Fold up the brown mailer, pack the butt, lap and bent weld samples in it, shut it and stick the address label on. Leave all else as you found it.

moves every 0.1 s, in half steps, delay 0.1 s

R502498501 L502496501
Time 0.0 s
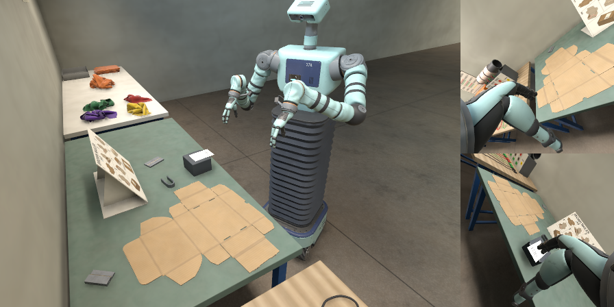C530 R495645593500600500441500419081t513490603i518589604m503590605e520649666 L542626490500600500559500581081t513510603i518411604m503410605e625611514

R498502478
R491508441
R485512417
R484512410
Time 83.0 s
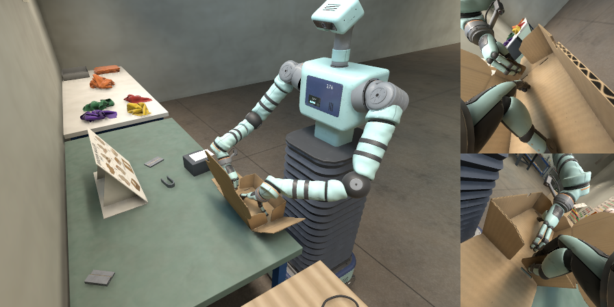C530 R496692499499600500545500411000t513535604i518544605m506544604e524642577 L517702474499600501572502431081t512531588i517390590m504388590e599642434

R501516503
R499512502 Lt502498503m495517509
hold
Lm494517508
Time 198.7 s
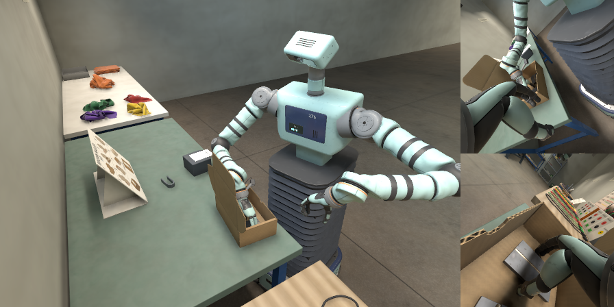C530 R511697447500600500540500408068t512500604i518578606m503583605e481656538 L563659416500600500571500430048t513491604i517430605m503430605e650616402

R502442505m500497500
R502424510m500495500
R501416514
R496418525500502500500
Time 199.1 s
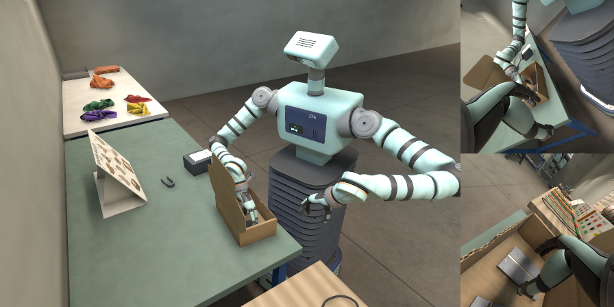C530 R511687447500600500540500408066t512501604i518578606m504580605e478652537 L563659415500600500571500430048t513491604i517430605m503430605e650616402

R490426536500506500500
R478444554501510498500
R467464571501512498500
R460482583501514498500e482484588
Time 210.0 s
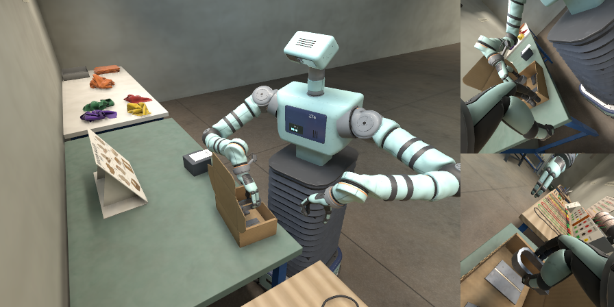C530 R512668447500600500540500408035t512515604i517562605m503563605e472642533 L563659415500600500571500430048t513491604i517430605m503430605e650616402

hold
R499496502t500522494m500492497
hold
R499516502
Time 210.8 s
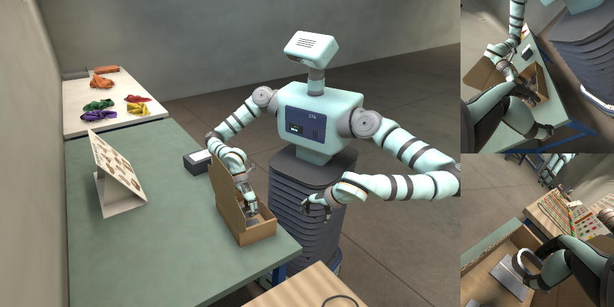C530 R511680447500600500540500408035t511515604i517562605m503563605e475647535 L563659416500600500571500430048t513491604i517430605m503430605e650616402

R497550501t503522495
R501540503
R501530503
R499520502
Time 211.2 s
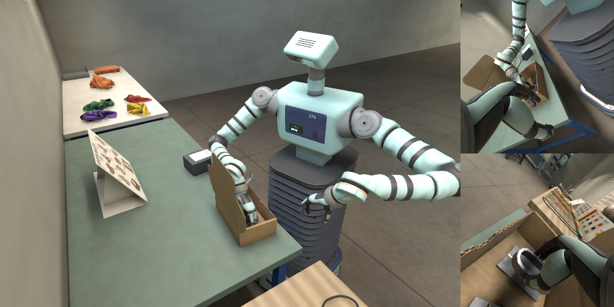C530 R510691447500600500540500408035t511515604i517562605m503563605e478653537 L563659416500600500571500430048t513491604i517430605m503430605e650615402

hold
hold
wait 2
R501496503t502517497i500489498m500494499
Rt501506499i500496499m500498499
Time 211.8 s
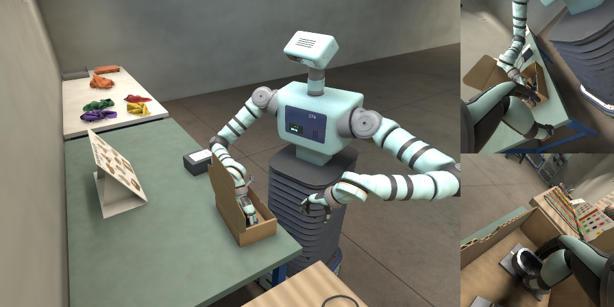C530 R510694446500600500540500408035t511515604i517562605m503563605e479654537 L563659416500600500571500430048t513491604i517430605m503430605e650616402

Rt500499500i500501500m500501500
Rt500499500i500501500m500501500
Rt500499500i500502500m500502500
Rt500498500i500502500m500503500
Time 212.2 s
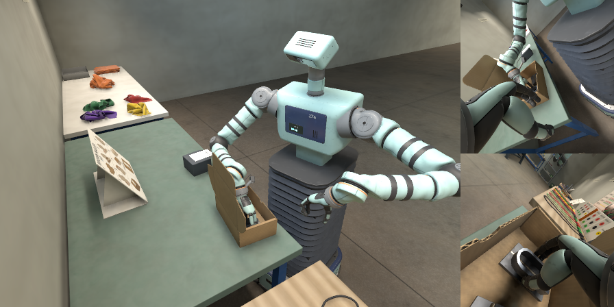C530 R510694446500600500540500408038t512513605i518564605m503564605e479654537 L563659416500600500571500430048t513491604i517430605m503430605e650616402

Rt500495500i500506500m500506500
Rt501490500i500510500m500510500
Ri500509500
Rt501495500
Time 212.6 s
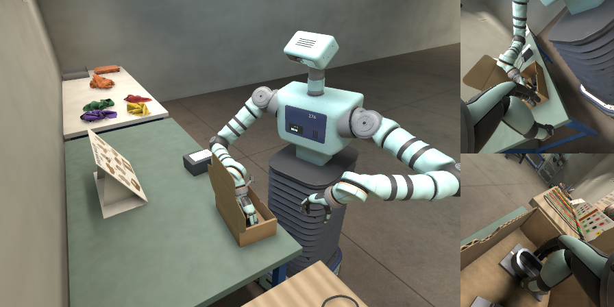C530 R510693446500600500540500408054t512506605i518572606m503572605e479654537 L563659416500600500571500430048t513491604i517430605m503430605e650616402

hold
hold
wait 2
R501492503
R500468504
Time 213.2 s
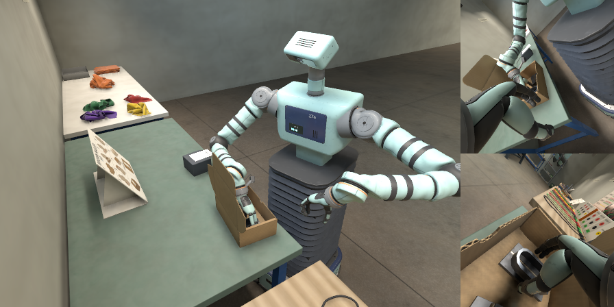C530 R510693447500600500540500408060t513503605i518575606m503575605e479654537 L563659416500600500571500430048t513491604i517430605m503430605e650616402

R501442507e487480495
R501426514500498500500
R499418522500496500500
R492418536500492500500
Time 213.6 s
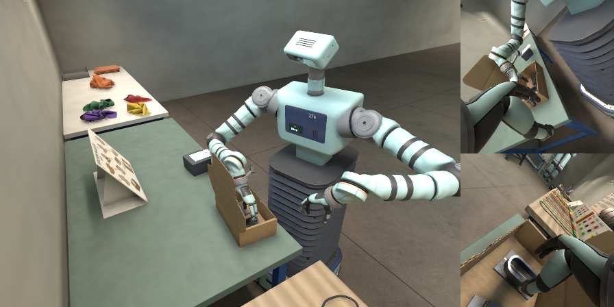C530 R511681448500600500540500409060t513503605i518575606m503575605e476650537 L563659416500600500571500430048t513491604i517430605m503430605e650615402

R486424552500488500500
R478434567501484498500
R473444581501480498500
R469454583503478499500e476462571
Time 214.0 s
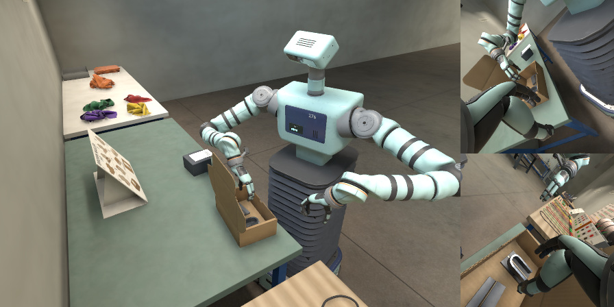C530 R506664463500600499551499414060t513503605i518575606m503575605e466637548 L563659416500600500571500430048t513491604i517430605m503430605e650615402

R470462577503480499500e482468568
R481474553501486498500
R491488525501492498500
R498496508
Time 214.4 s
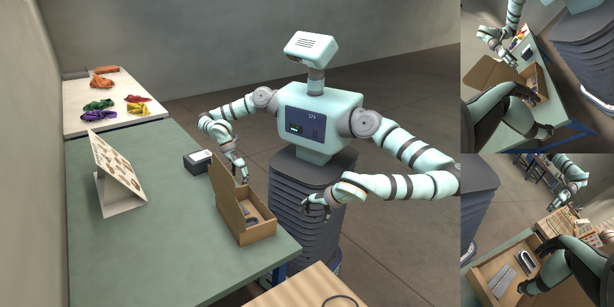C530 R502658474500600499560499420060t513503605i518575606m503575605e464632558 L563659416500600500571500430048t513491604i517430605m503430605e650616402

hold
R501496503502500501500
hold
R501498503
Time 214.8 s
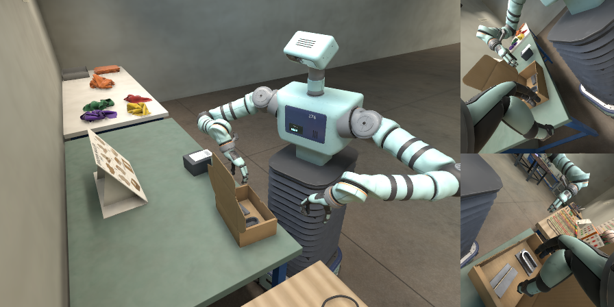C530 R502658474500600500560500420060t513503605i518575606m503575605e464631559 L563659416500600500571500430048t513491604i517430605m503430605e650616402

hold
hold
R501492503e499488502 L501492503
R501478503e495460504 L501478503e499484502
R501464503497500501500e496434507 L503462504499500502500e500470504
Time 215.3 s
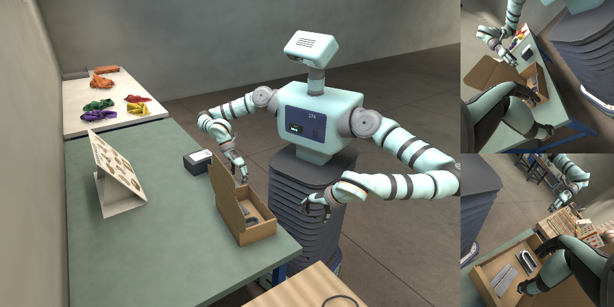C530 R502657475500600500560500420060t513503605i518575606m503575605e464630559 L563658416500600500571500430048t513491604i517430605m503430605e650615402

R503452504e499424506 L503452504e499462506
R503444504e501424503 L501446503e495458504
R501450503e502436501 L502450501e495460504
R500460500e504448500 L500460500e495466504
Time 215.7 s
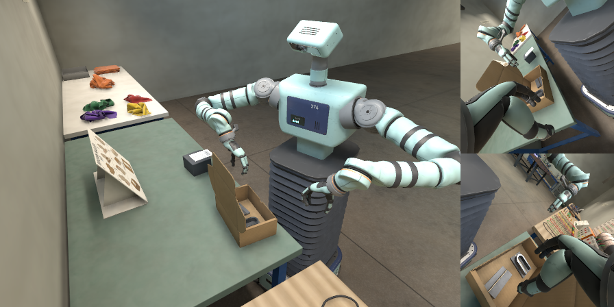C530 R502647475500600499560500420060t513503605i518575606m503575605e463614561 L563647416499600500571500430048t513491604i517430605m503430605e650606403

R500462500e504450500 L499462502e495468504
R499464502e506452501 L500464500e497468505
R501462503e506452501 L502462501e497466505
R501464503e505450498 L501464503e495464504
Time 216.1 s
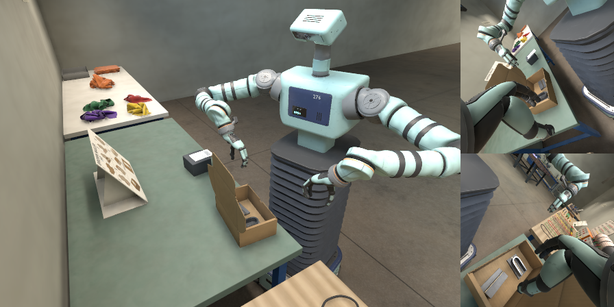C530 R502639475500600499560500420060t513503605i518575606m503575605e464602561 L563639415500600500571500430048t513491604i517430605m503430605e650599404

R501476503e505460498 L501476503e495474504
R500492500501500498500e503482499 L501492503501500498500
hold
L500498500
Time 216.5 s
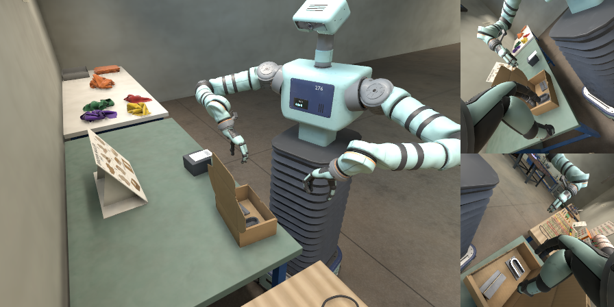C530 R502635475501600500560499420060t513503605i518575606m503575605e465594562 L563636416500600501571500430048t513491604i517430605m503430605e650593405

R501494503 L500494500
R503494504499500502500
B500501498
B499506489
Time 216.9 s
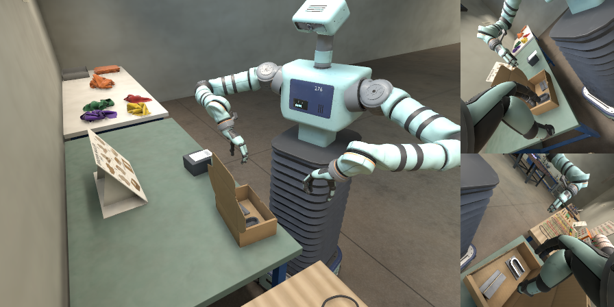C530 R502635474500600500560500420060t513503605i518575606m503575605e465594562 L563636416500600501571500430048t513491604i517430605m503430605e650593405

B498515473
B498523458
B498530446
B498534438
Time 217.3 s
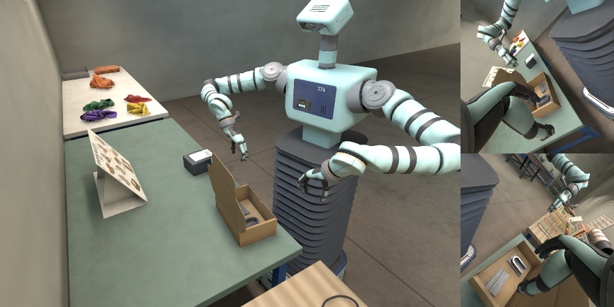C530 R503635479500600499552499415060t513503605i518575606m503575605e473594567 L558636415501600500564500423048t513491604i517430605m503430605e645593397

B498536434
B498536435
B498532441
B498526452
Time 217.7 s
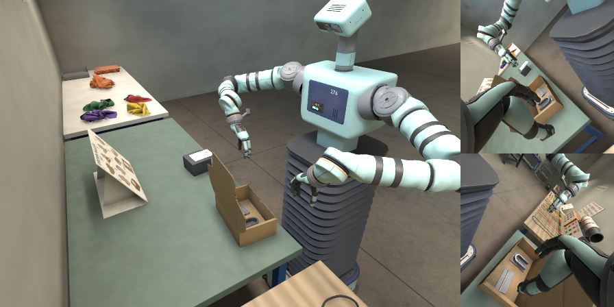C530 R508635485500600500534500406060t513503605i518575606m503575605e495594578 L549636411500600501547500412048t513491604i517430605m503430605e630593378

B498519466
B499510482
hold
hold
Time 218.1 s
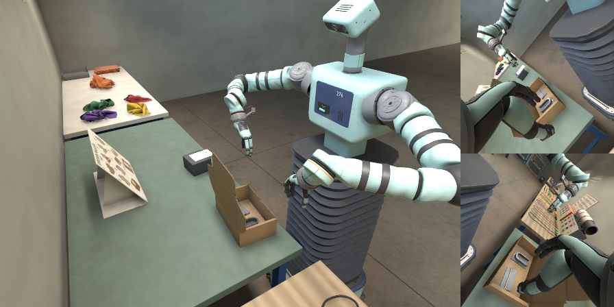C530 R510635488500600500526500403060t513503605i518575606m503575605e508594583 L545636410500600501539500408048t513491604i517430605m503430605e621593369

hold
hold
hold
hold
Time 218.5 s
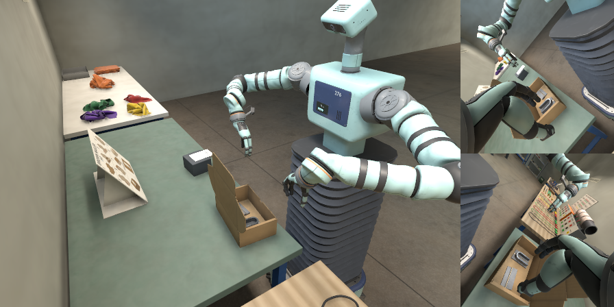C530 R509635488500600499526499403060t513503605i518575606m503575605e508594583 L544636411501600500540500408048t513491604i517430605m503430605e621593369

R494498499502500501500
R473498499504498502500e496506486
R451494499507494504500e493510476
R433492498512488504500e488512462
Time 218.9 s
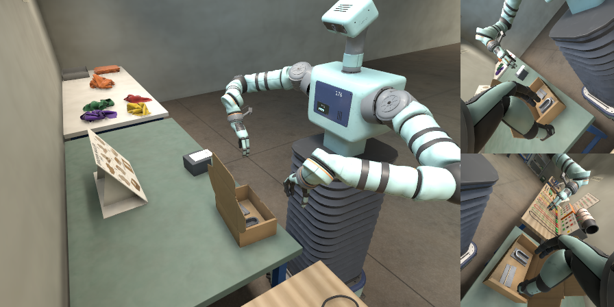C530 R505635488499600502527502404060t513503605i518575606m503575605e508595581 L545636411501600500540500408048t513491604i517430605m503430605e621593369

R421490499512482502500e487516452
R419486500510478498500e487518443
R422484502507470495500e487514434
R430484504503464490500e488510428
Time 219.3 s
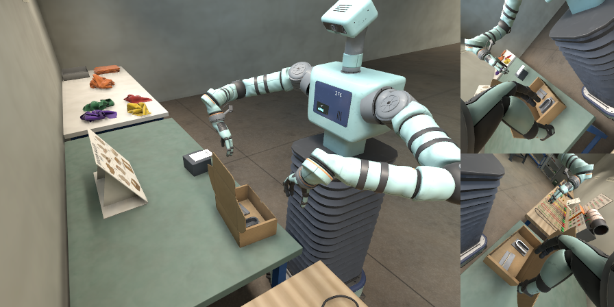C530 R488633488499600509542509410060t513503605i518575606m503575605e505598572 L544636411501600500540500408048t513491604i517430605m503430605e621593369

R443488506496458486500e492510426
R457494504488456484500e497510426
R469502504481456485500e501508430
R481508501478460486500e502504437
